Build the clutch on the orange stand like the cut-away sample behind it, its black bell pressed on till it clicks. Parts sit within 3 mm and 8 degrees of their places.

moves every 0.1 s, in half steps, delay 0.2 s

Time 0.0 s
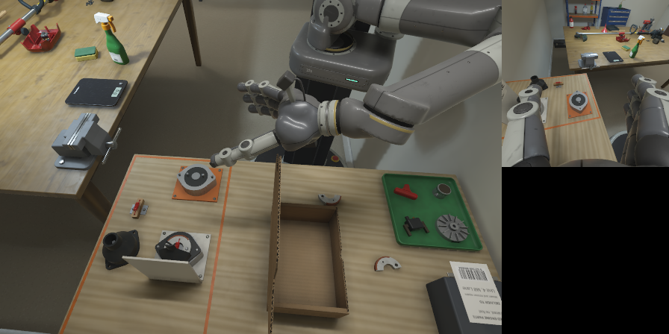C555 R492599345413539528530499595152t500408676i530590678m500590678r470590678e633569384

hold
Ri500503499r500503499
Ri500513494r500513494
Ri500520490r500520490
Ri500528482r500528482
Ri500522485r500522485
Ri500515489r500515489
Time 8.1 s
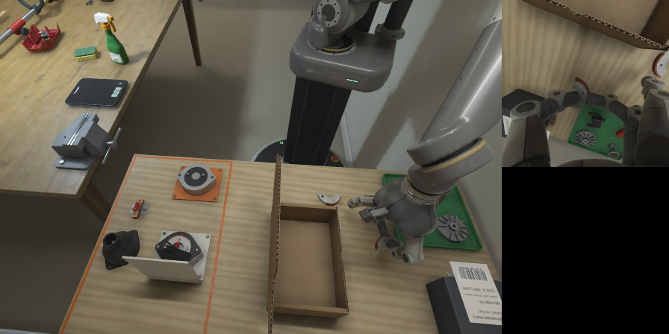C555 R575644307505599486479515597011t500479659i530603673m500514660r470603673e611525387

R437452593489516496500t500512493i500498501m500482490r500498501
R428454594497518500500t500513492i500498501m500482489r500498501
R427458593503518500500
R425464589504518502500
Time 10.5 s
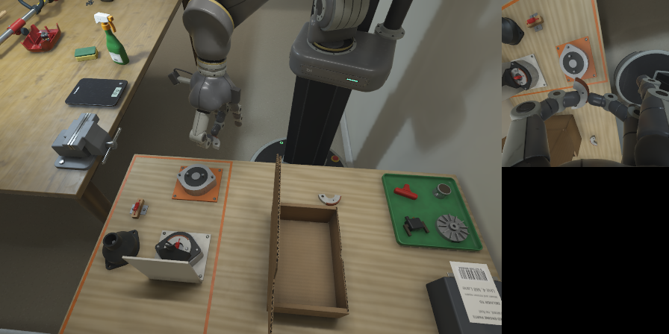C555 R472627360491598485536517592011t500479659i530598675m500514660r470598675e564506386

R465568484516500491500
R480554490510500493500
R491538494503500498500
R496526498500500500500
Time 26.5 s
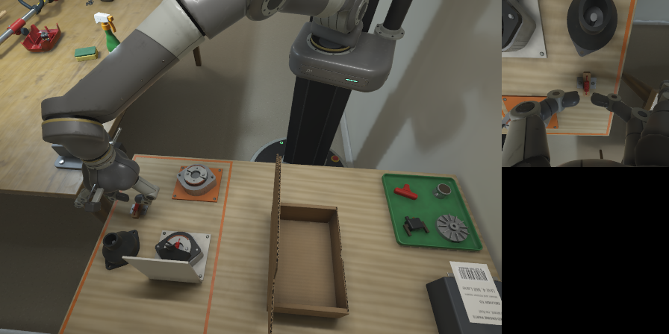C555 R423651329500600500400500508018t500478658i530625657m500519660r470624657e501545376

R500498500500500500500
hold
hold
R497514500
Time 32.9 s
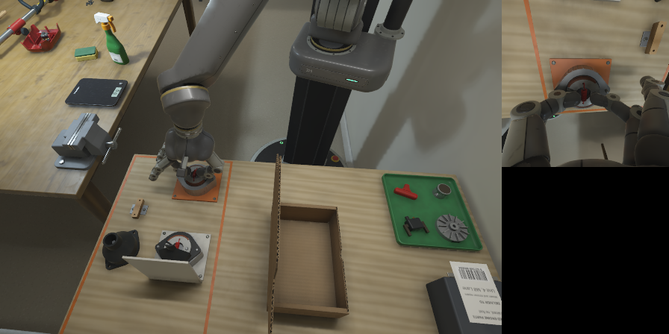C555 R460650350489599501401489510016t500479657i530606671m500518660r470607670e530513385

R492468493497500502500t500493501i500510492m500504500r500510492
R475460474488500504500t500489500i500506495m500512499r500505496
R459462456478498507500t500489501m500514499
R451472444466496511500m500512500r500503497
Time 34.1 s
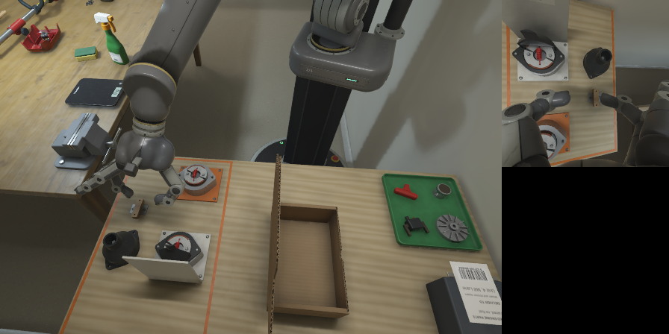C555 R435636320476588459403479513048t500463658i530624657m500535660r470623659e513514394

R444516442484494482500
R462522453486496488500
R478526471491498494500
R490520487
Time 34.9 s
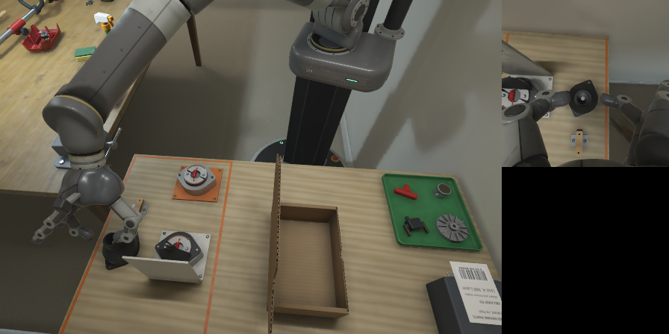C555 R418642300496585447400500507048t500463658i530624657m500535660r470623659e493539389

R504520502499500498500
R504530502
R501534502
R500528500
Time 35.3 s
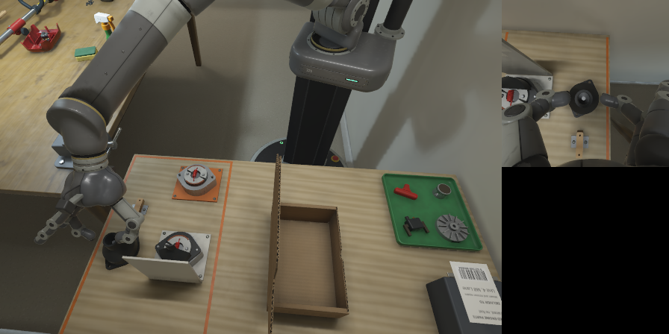C555 R419644300496584446400500507048t500463658i530624657m500535660r470623659e492539389

R500518500t500504500m500496500r500502498
R501512502m500495500
R500506500t500504500m500495500
R500502500t500505500m500495500
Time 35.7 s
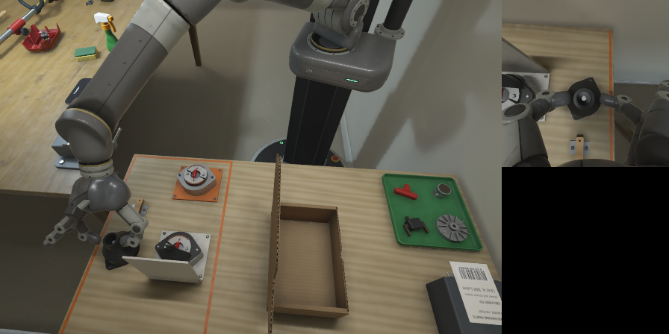C555 R419650300496584446400500507047t500464658i530624657m500534660r470622659e490542389

Rt500506500m500495500
Rm500495500
Rt500499500m500495500
Rt500498500m500499500
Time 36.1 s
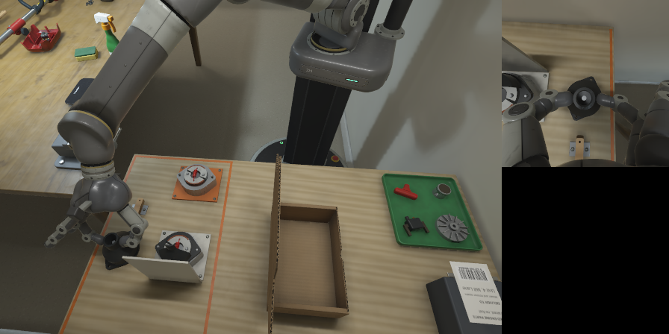C555 R419651301496584446400500507036t500469658i530624657m500528660r470622660e490543389

Rt500504498i500498501m500491496r500501499
Rt500511495i500495504m500484492r500498502
Rt500515493i500492506m500478488r500494505
R500496500t500514494i500492506r500492506
R499476506500504500500t500515494i500492506m500477489r500491507
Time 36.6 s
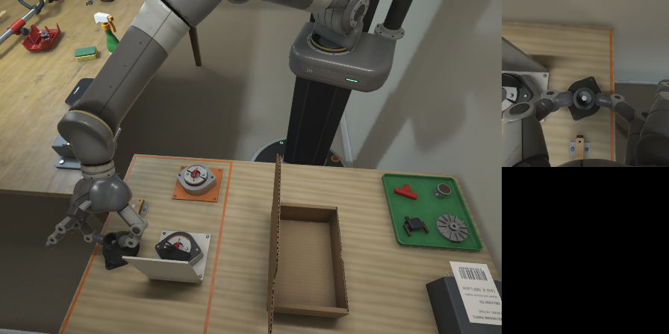C555 R419651301496584446400500507030t500470657i530622659m500524659r470621661e490543389

R502452516500510497500t500515494i500492505r500493505
R517438542504522495500i500492505r500493505
R534438565507534492500t500515493i500492505m500477488r500496502
R550446573511544494500i500492505r500497502
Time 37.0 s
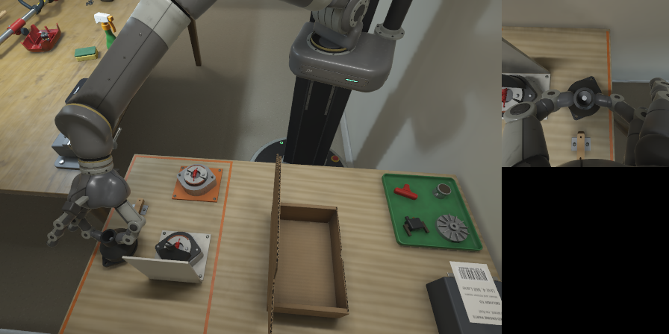C555 R419646302495584446401501511029t500471658i530613666m500524660r470612668e492538390

R557460572512552496500i500492505r500498501
R559472565512552499500i500492504r500495503
R556478561511550502500i500492504r500497502
R551482554508546504500i500493503r500497502
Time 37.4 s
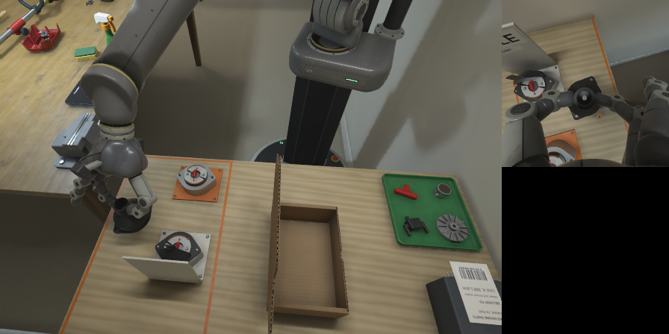C555 R428635317482587455410504543029t500472658i530603672m500524660r470607671e509518393

R548486547505542506500e589468488
R546488545505542506500e584476489
R546490545502540506500r500500499e583482490
R548494544500536507500e581488491
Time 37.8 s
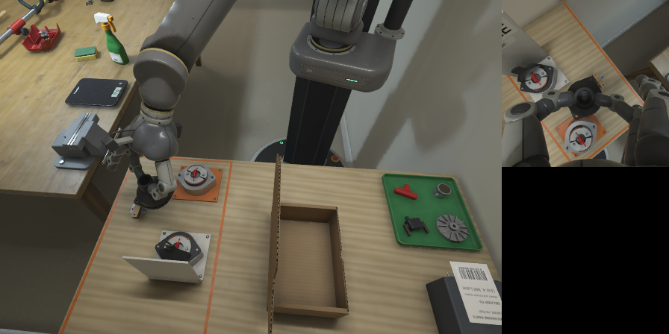C555 R440630330466588468430499572029t500472658i530595676m500524660r470604673e530507391

R548496544499534508500r500499500e582494489
R549500548498534507500r500495502e583498487
R554508555495534506500e582502486
R545518546495526504500r500494503e562506486
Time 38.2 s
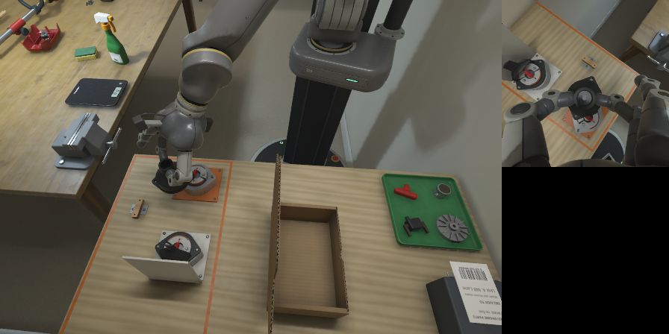C555 R450628340454586478453497588029t500472658i530594676m500524660r470603673e547503391

R529526528496516501500r500495502
R511524512498510501500
R502510506
hold
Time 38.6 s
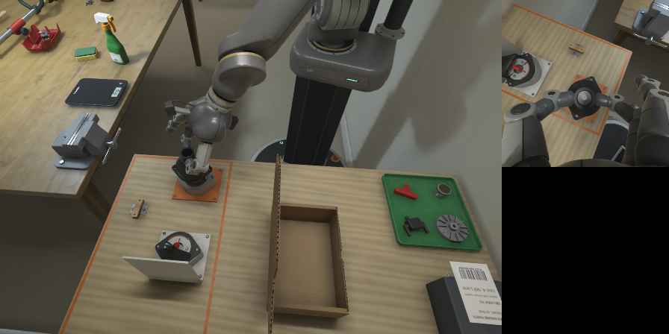C555 R459632349448584484471501596029t500472658i530594676m500524660r470597676e558503389

hold
R499500498
R500504497
R501506502500500497500
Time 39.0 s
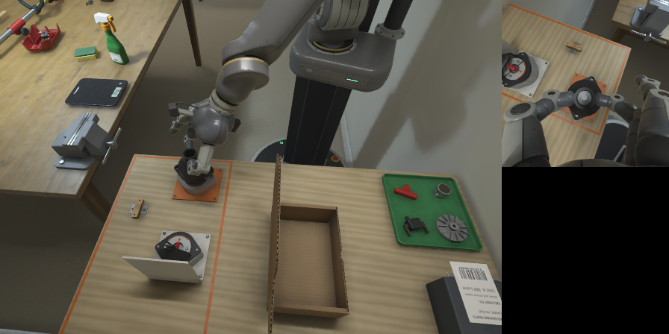C555 R460633350447584485473500596029t500472658i530594676m500524660r470594676e560504388

R500508503
R500510503499498498500
R501510502
R500510500
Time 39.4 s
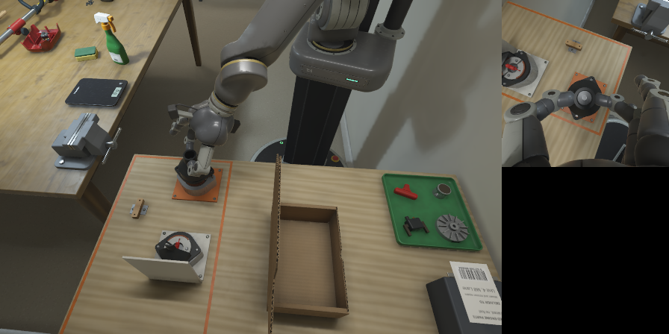C555 R460634350448584485473501596029t500472658i530594676m500524660r470594676e558505388

R502510499
R502510499
R501510502
R498510501
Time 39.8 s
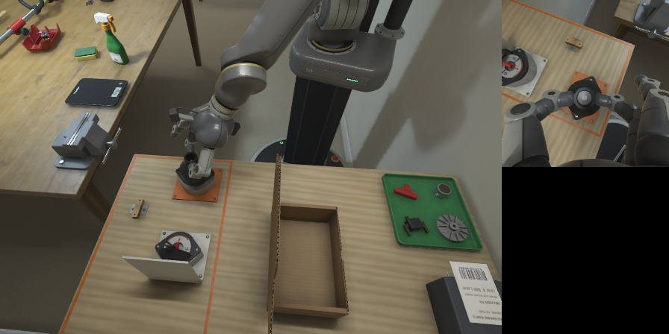C555 R460637350449584484472501596029t500472658i530594676m500524660r470594676e556505387

R500512500
R501512502
hold
hold
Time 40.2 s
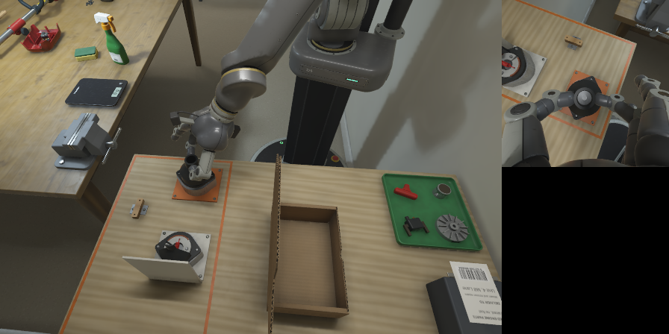C555 R460640350449584484472501596029t500472658i530594676m500524660r470594676e554506387

hold
R500506500
R501510502
R501514502
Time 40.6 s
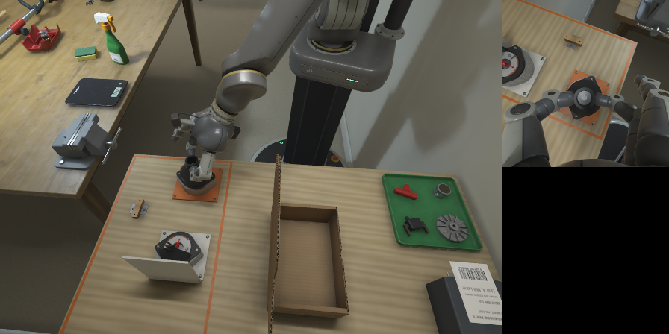C555 R460640350449584484472501596029t500472658i530594676m500524660r470594676e553506386

R501518502
R501522502
hold
R504520502t500513495i500501500m500480491r500501500
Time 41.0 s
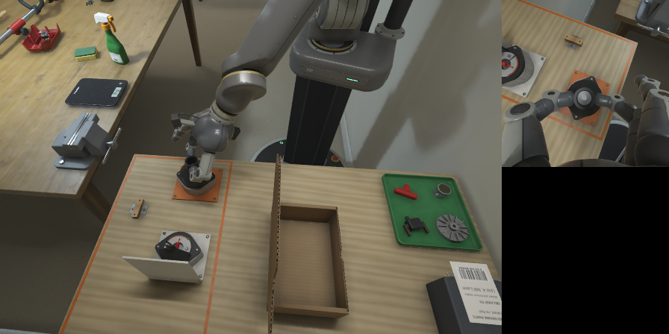C555 R459641350448584484472501596029t500471658i530594676m500524659r470594676e552506386

Rt500511496i500503499m500484493r500503499
Rt500509497i500506498m500487495r500506497
Rt500506499i500508496m500491498r500508496
R504512502t500503500i500510494m500495500r500511494
R504504502i500511493r500512493
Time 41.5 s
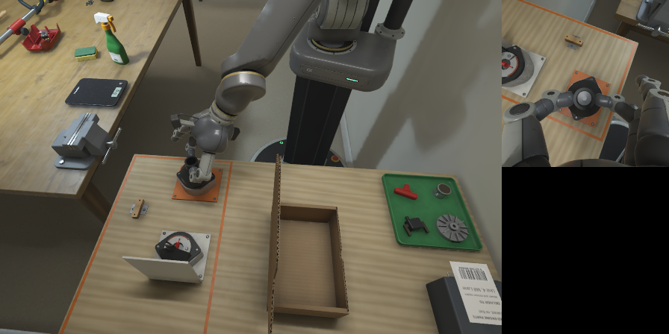C555 R459641350449584484472501596030t500471657i530597675m500524658r470597675e552506386

R504498502i500511493r500511494
R502494503t500504499m500494498r500508495
Rt500505498m500493497
Rt500507497m500492496
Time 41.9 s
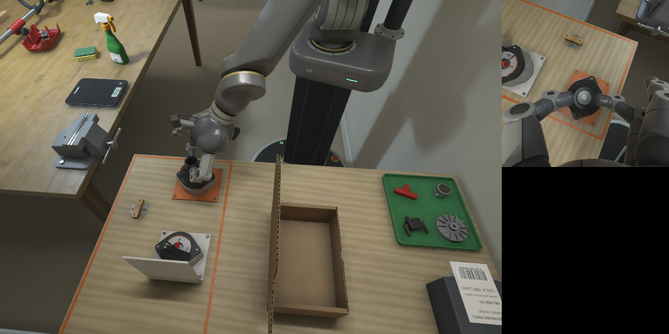C555 R460641350449585484472501596030t500470658i530609668m500524660r470610668e553506386

Ri500500501m500491496r500499500
Rt500508497i500499501r500498501
Ri500498502m500490496
Rt500508496i500499501m500489495r500498501
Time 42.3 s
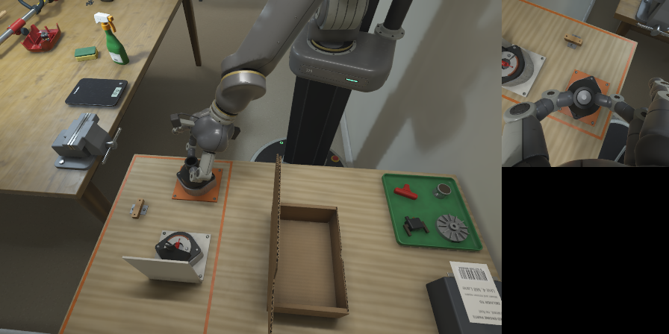C555 R460640350449585484472501596030t500470658i530614666m500523660r470613666e553506386

R501498502t500507497i500499500m500491496
Rt500503499m500496499r500500501
R500500500t500499500i500500499m500501500r500501499
Rt500498500i500502499m500502500
Rt500496500m500503500
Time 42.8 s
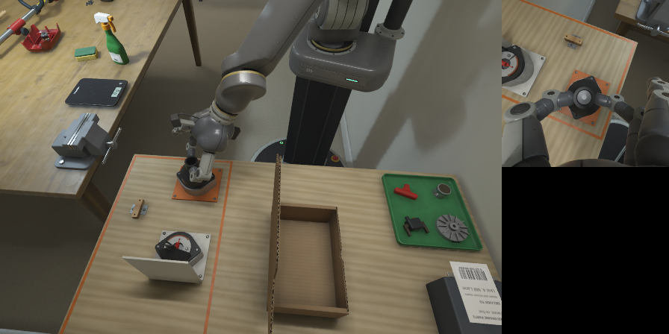C555 R460640350449584484472501596030t500471659i530611668m500523660r470611667e553506386

R503494500t500495500m500504499r500501499
R504486502t500490503i500505497m500513504r500507496
R512466503t500489510i500508494m500516512r500508495
R518448507t500491511i500509493m500512511r500509493
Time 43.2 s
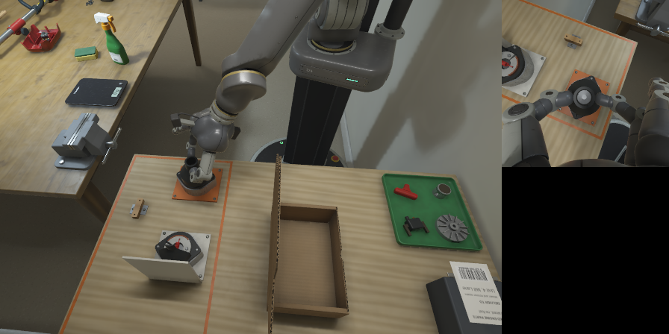C555 R460640350449584484472501596036t500467659i530613666m500527660r470611666e553506386

R526432508t500495508i500507494m500507507r500506495e559476538
R532424509t500497504r500505495e560472553
R532428509t500497502e557476552
R527438510t500499500i500502498r500502498
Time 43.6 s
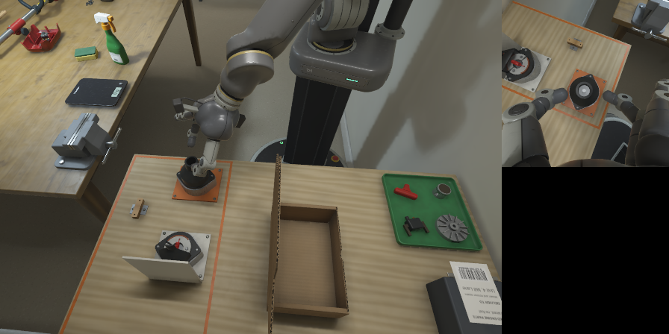C555 R464629351449584484472501596062t500456669i530622660m500542671r470621660e563501393

R519456506t500501498
R512472503t500503497i500503497
R504486502t500501499
R500496500
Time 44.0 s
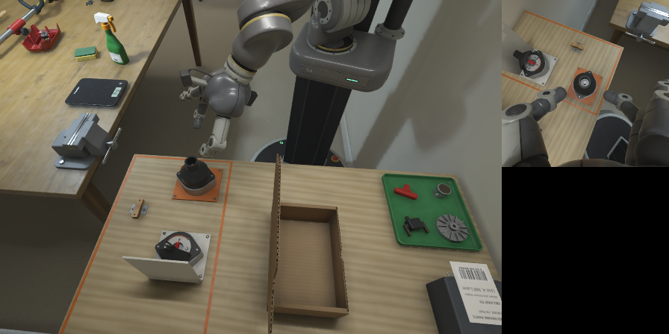C555 R470615353449584484472502596065t500454671i530622659m500543672r470624657e573497403

hold
hold
hold
hold
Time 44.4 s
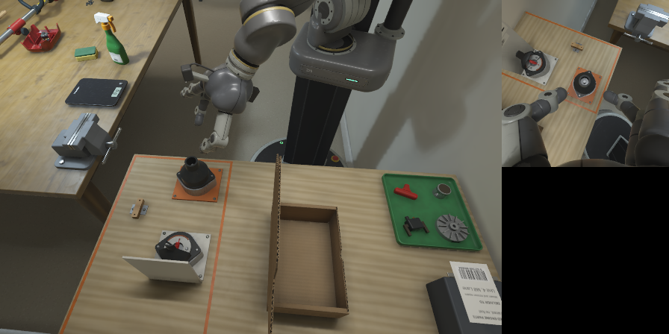C555 R470614354449584484472501596064t500455670i530622659m500543672r470625657e575497404

hold
hold
hold
hold
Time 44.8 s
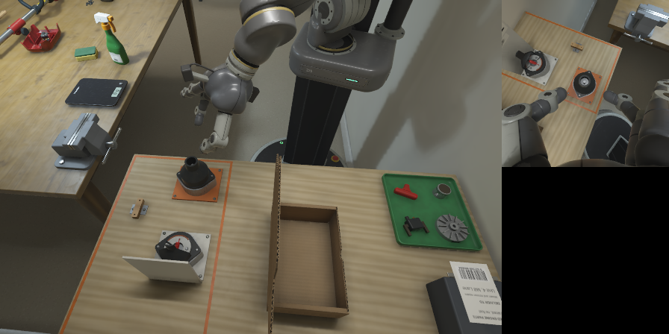C555 R470614354449584484472501596065t500455670i530622659m500543672r470625657e575497404

hold
hold
hold
hold
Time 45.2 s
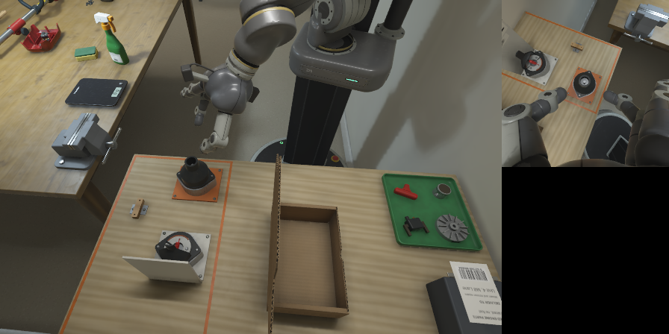C555 R470614354449584484472501596065t500455670i530622659m500543672r470625657e575497404

done
